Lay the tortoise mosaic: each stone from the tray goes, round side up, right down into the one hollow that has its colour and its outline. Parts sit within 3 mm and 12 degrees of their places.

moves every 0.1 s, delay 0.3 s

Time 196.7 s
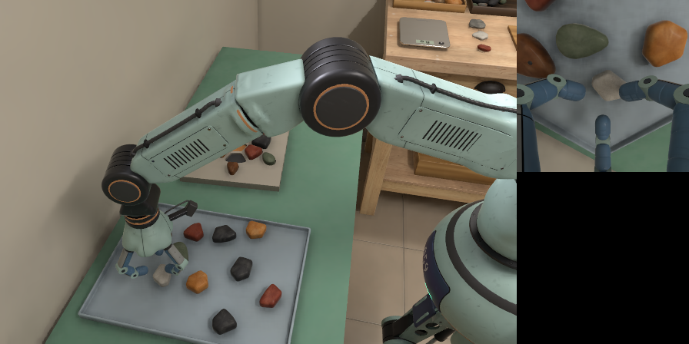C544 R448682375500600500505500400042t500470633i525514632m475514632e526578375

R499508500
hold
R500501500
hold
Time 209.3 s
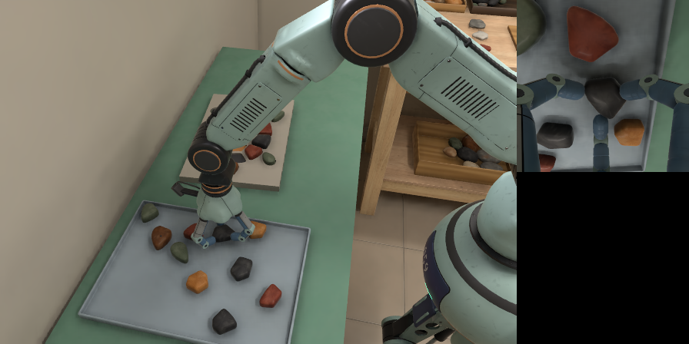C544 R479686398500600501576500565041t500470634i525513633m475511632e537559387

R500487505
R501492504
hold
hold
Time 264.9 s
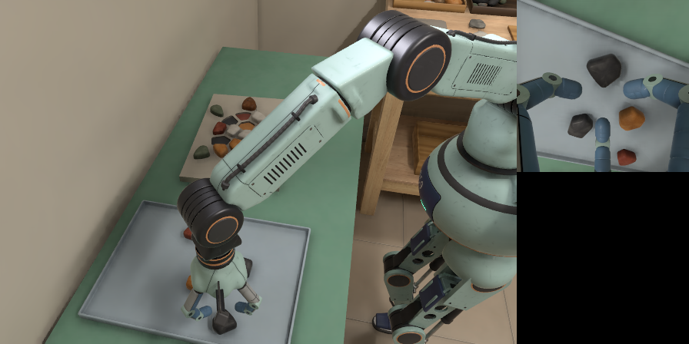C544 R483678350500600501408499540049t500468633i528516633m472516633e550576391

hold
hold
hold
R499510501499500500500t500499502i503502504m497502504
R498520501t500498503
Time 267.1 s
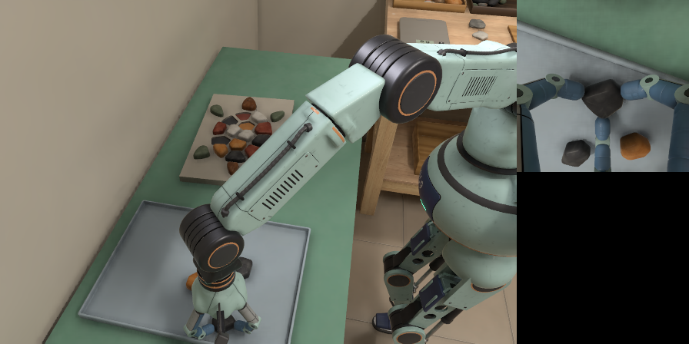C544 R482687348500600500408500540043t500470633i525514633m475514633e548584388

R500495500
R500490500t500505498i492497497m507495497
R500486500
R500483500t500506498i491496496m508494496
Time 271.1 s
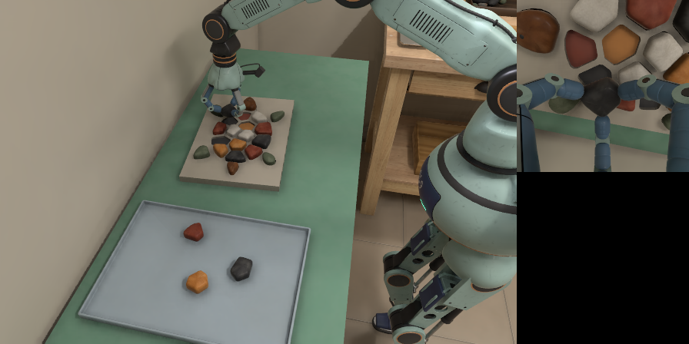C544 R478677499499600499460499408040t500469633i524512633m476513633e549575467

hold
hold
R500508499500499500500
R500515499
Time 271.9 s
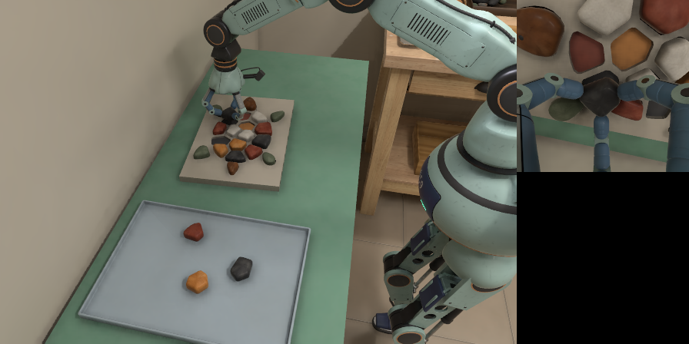C544 R478682500499600499462499407040t500469634i523512633m476512633e548578468

hold
hold
hold
hold
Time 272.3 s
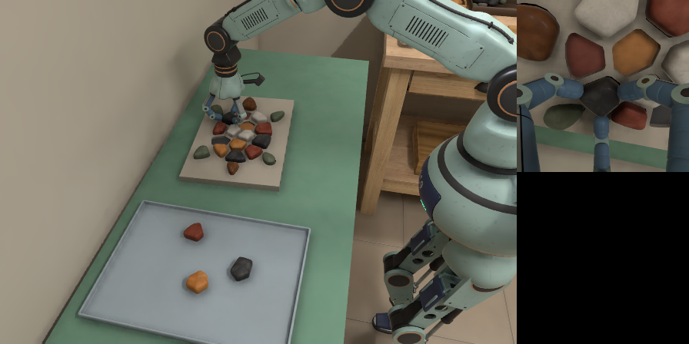C544 R478685500499600499463499407040t500469634i523512633m476512633e547580468

R499500500t500505498i494497497m507495496
R499501500t500500499i499500500m501500500
Rt500498503i502501500m498501500
R500499501t500497503
R500497500i502501500
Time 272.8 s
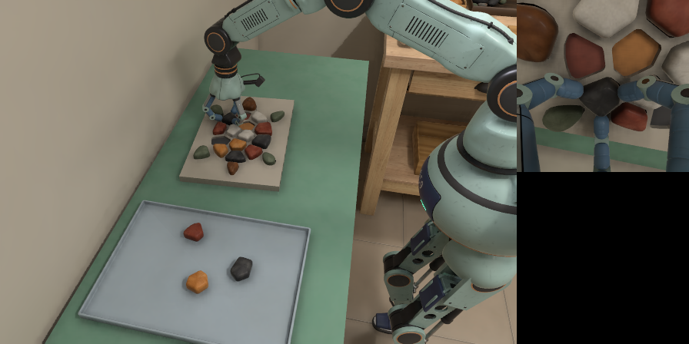C544 R478685500499600499463499407040t500469634i523513633m476512633e547580468

R500494499t500500499i504503500m496503500
R500487497t500502496m497503500
R500480493
R498479479500501500500t500501498m500501500
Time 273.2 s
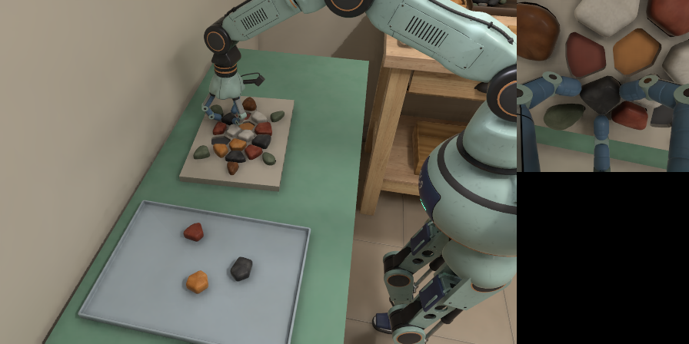C544 R478684500499600499463499407045t500466637i525514633m474513633e547580468

R495483463
R492487446500502500500
R491491435500502499500
R491495430500502499500
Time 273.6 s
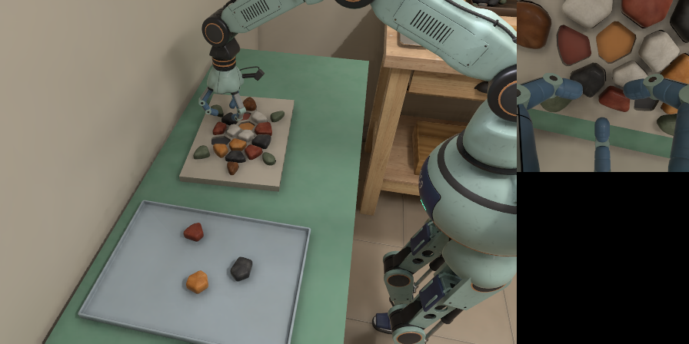C544 R477677494499600499462499407048t500468633i528516633m472516633e549574465

R490498430500502500500
R491499431500503500500
R491499430
R490500431500502500500
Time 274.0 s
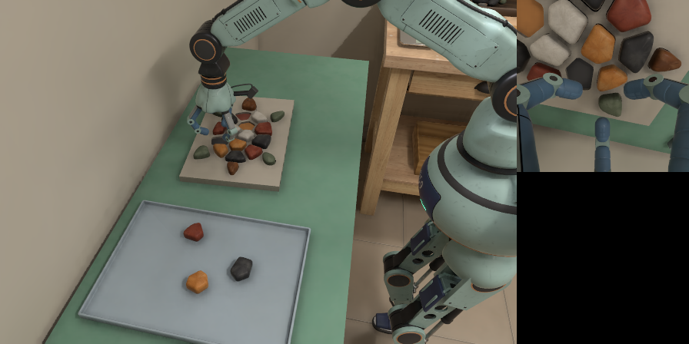C544 R473673466499600500459500409048t500468633i528516633m472516633e547567451

R490501431500502500500
R491503431499502500500
R491507432499502500500
R491511438500502500500
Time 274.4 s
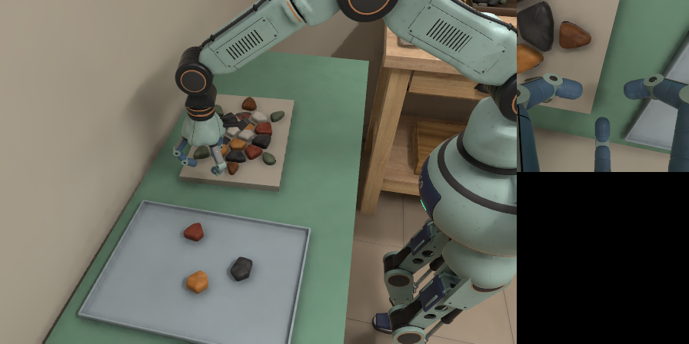C544 R468673436499600501456500410048t500468633i528516633m472516633e545567436

R492514448500502500500
R495513466
R498510482
R500506493
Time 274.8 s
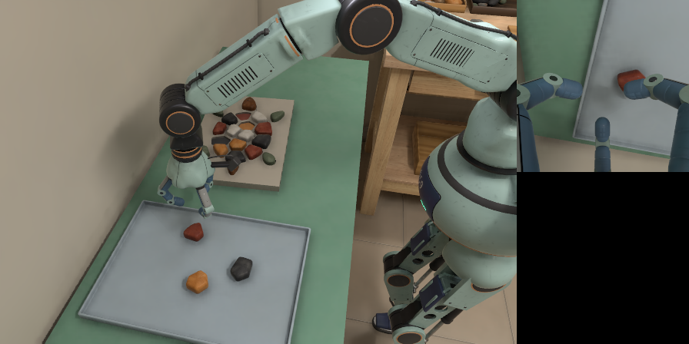C544 R464677408500600501453501412048t500468633i528516633m472516633e542574421

hold
hold
hold
hold
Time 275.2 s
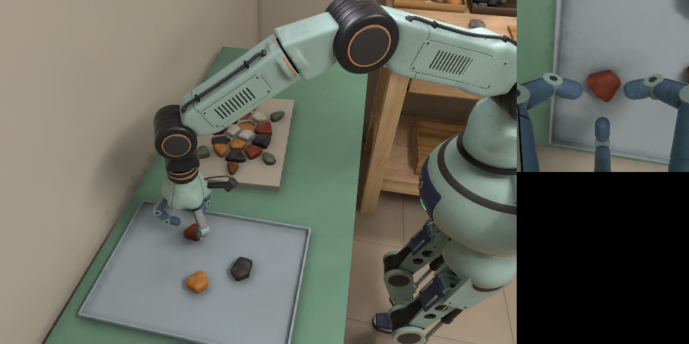C544 R463680401500600501453500412048t500468633i528516633m472516633e540580416

hold
R499499501
hold
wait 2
R500510500t500498502i502501503m498502503
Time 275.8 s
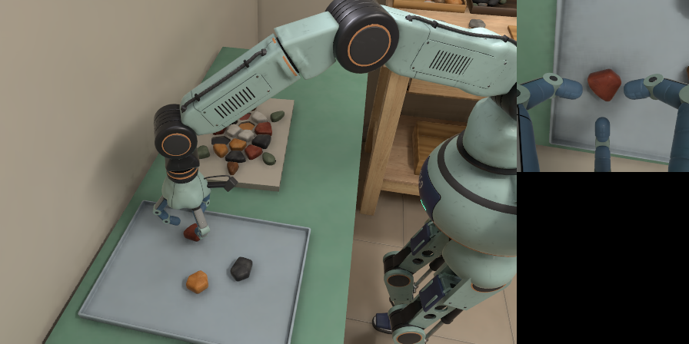C544 R463680401499600500453500412048t500468633i528516633m472516633e540579416

R500519499
R500519499i502501503
R501512500
R501506501
hold
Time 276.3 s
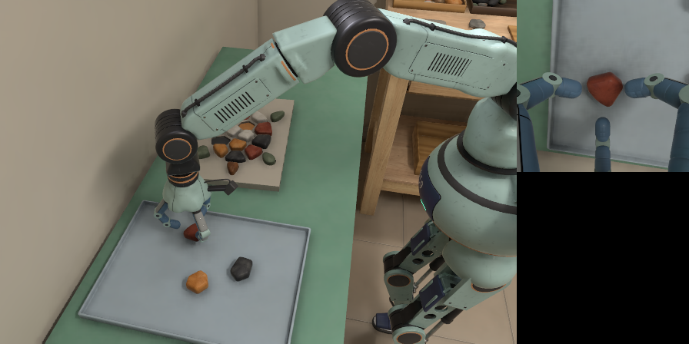C544 R463684401499600500453500412052t500467635i529517635m470517635e539582416

hold
hold
Rt500506497i496497496m504497496
hold
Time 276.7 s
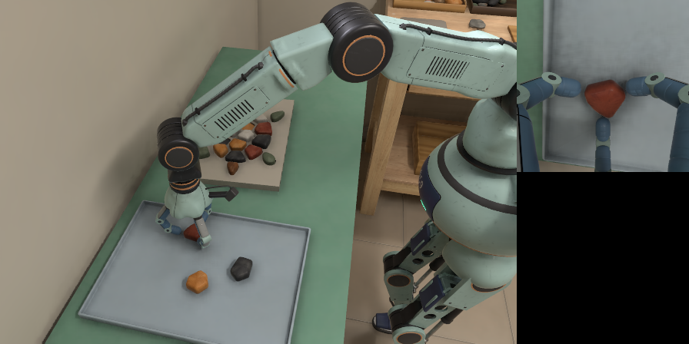C544 R463687401499600500453500412053t500466635i530518636m470518636e539584416

Ri496498497m504497497
Rt500500499i496498499m504498499
Rt500499500i495498500m504498500
Rm504498500
Rt500497502i499500500m500501500
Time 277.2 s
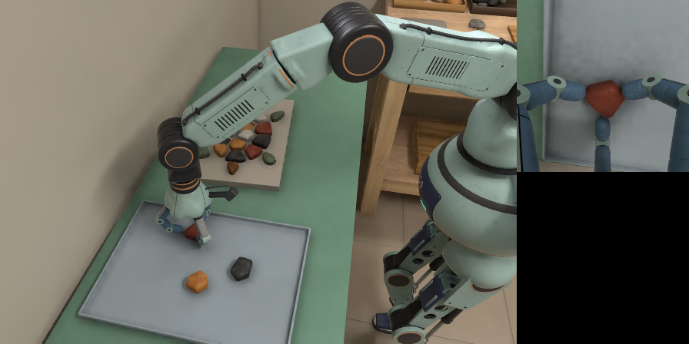C544 R463687401499600500453500412044t500472632i527515633m473515632e539584416

Rt500500501i496498498m504498498
R500500500t500501499i495497497m505498497
R500499500t500504497i493496497m507496497
R500496500t500504498
R500492500i493497497m507496497
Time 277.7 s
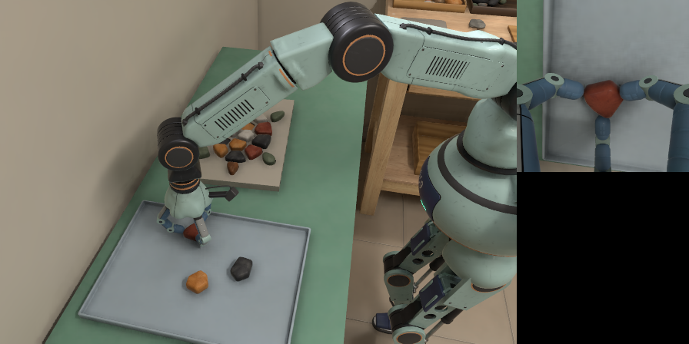C544 R463687401499600500453500412042t500469633i524514633m476514633e539584416

R500488500t500504499i492497497m508496497
R500484500t500505498i491496496
R500483501m509495496
R501485504t500506497i490496495m510495495
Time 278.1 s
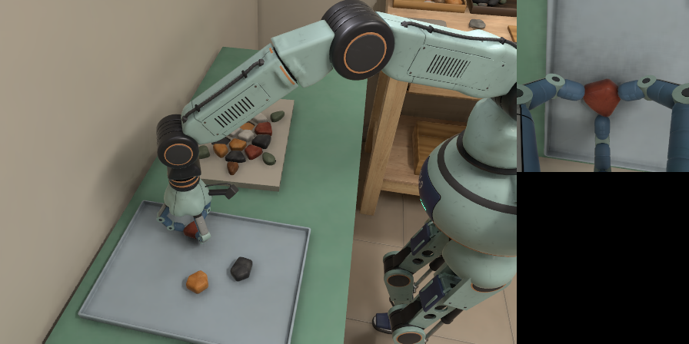C544 R463685401499600500453500412039t500470633i524512632m476513632e539582416

R501489505t500507497i489495494m511494494
hold
Ri488494493m512494493
hold
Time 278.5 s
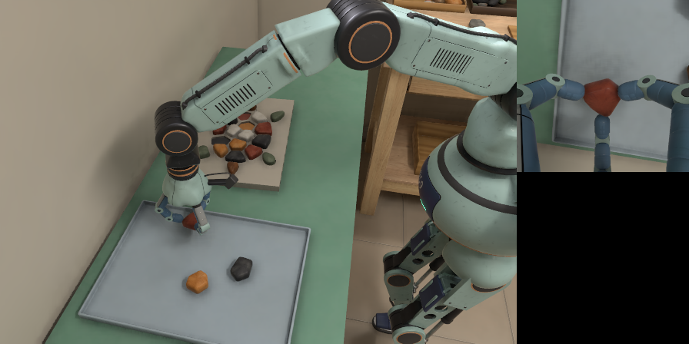C544 R463678402499600500453500412039t500470633i524512633m476513633e541578416

hold
hold
R501493504500501500500
R502487509500502500500
R505487523500504500500
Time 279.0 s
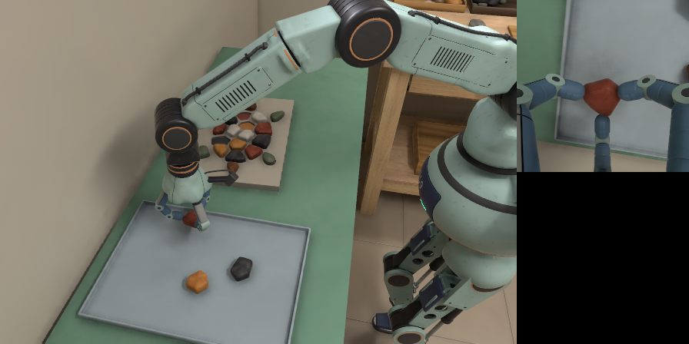C544 R463678402499600500453500412039t500470633i524512633m477513633e541577417

R508493538500506500500
R510496551500509500500
R513498559500511499500
R514500563500511499500
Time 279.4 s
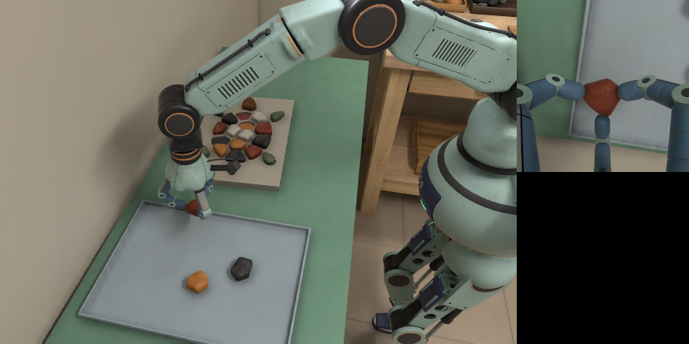C544 R465674409499600500449500414039t500470633i524512633m477513633e542573419

R513500564500511500500
R513500563500511500500
R514499563500511500500
R514499563500511500500
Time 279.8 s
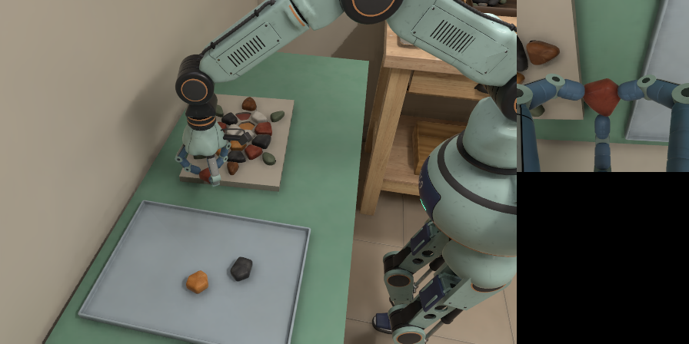C544 R471673435500600500436500423039t500470633i524512633m477513633e545566432

R514500564501511500500
R513500563501511499500
R513500563500511499500
R513501563500511500500i487495493m512493493
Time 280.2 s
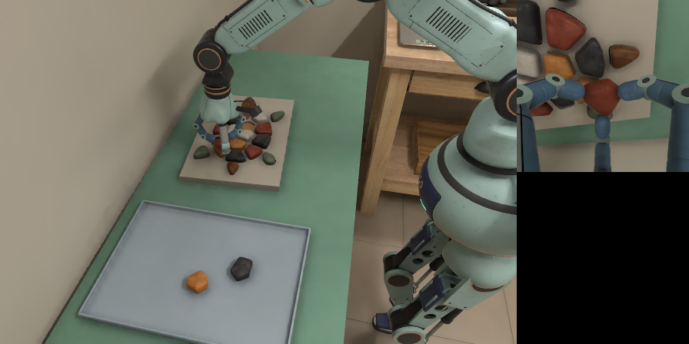C544 R477673462499600499424499435039t500470633i524512633m477513633e549563446

R513503561501511500500
R511507553501510500500
R509510544500508500500
R506510529500505500500
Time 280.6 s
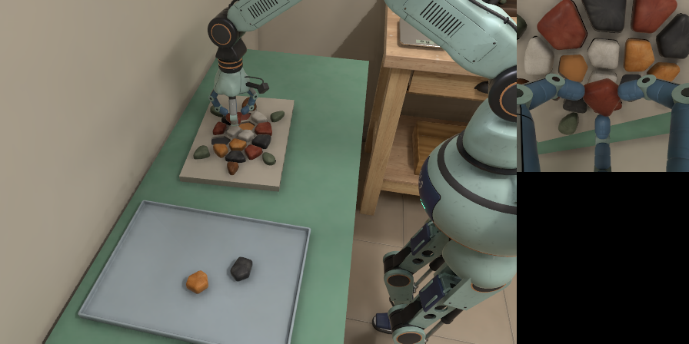C544 R483673487500600499415499447039t500470633i524512633m477513633e552565460

R503508515
R501504505501501500500
hold
hold
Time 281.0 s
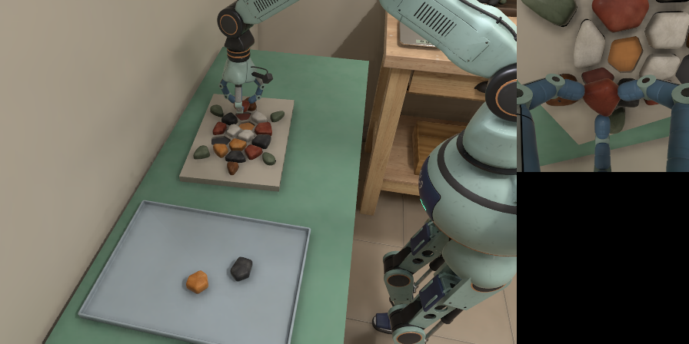C544 R487677506500600499410499457039t500470633i524512633m476513633e553570470

hold
R501509499
R501517499
R501517500
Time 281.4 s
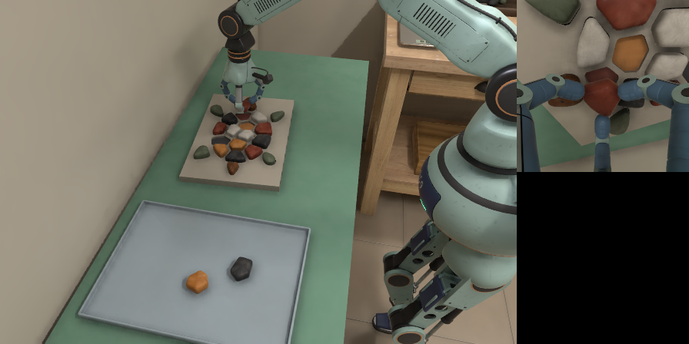C544 R487678507500600500409500458039t500470633i524512633m476513633e553571470

R500511500
R500506500
R500504500i487496493m512492492
R500502500
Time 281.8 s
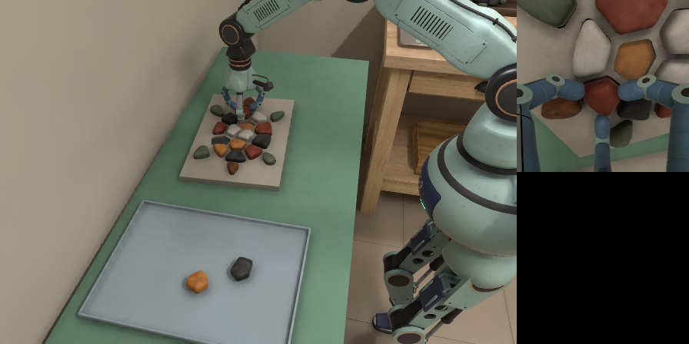C544 R487683507500600500409500458039t500470633i524512633m476513633e552574471

hold
hold
hold
hold
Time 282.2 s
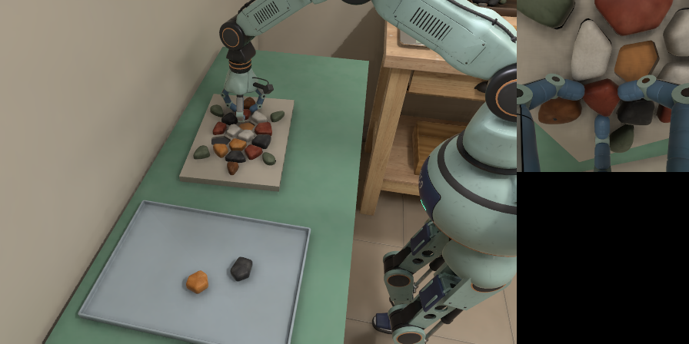C544 R488685507500600500409500458039t500470633i523512633m476513633e551575471

R500501500
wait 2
Rt500504499i493498497m506496497
R500502499t500500501i500499500m501500500
R500501499t500498500i502501500m498501500
R500500500t500495501i504502500m496502500
R500498500
R500494500t500498500i503502500m497502500
R500486498t500501499i502502500
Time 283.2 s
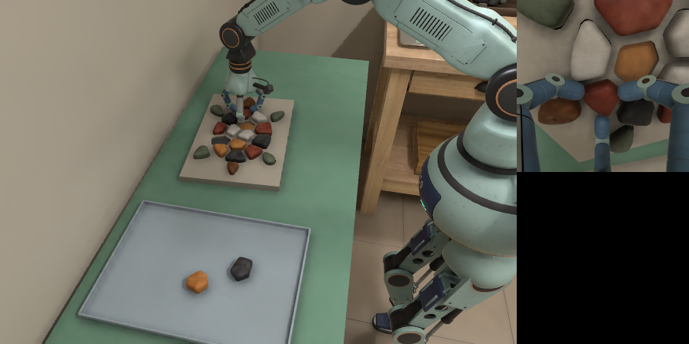C544 R488685507500600500409500458040t500470633i524512633m476513633e551575471

R500480493500499500500
R501479478500495500500
R502482462500492500500t500501500
R502486447500489500500
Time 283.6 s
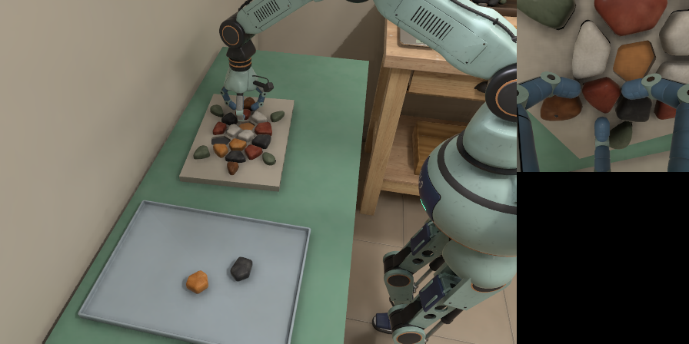C544 R488683506500600500409500458048t500466633i527515633m472515633e552573471

R502490437500487500500
R502494431500487500500
R502497431500487499500
R502499431500486499500
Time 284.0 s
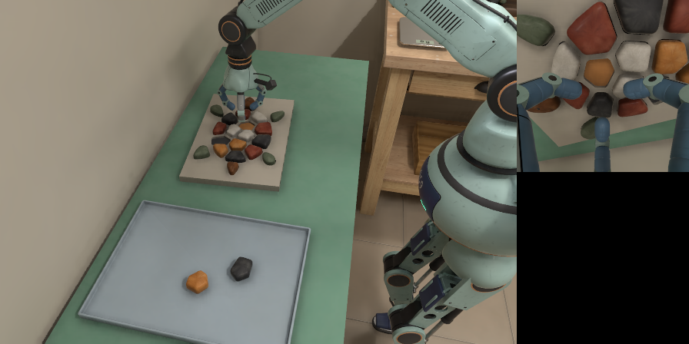C544 R488675491499600500414499448048t500468633i528516633m472515633e554563462

R502500431499486500500
R503500430499486500500
R502500432499486500500
R502500431499486499500
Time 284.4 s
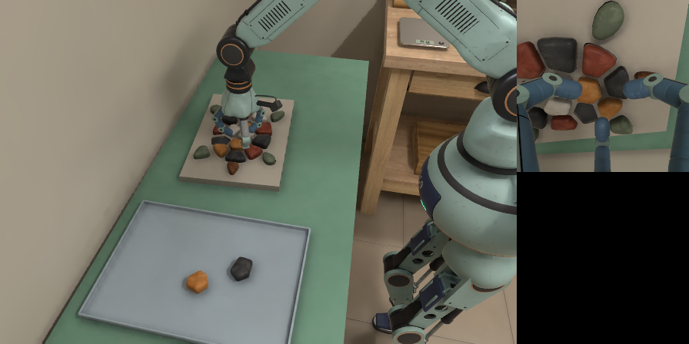C544 R488673461499600501427500432048t500468633i528516633m472515633e555555446

R502500431500486499500
R502500431500486500500
R502501431499486500500
R502503432499486500500
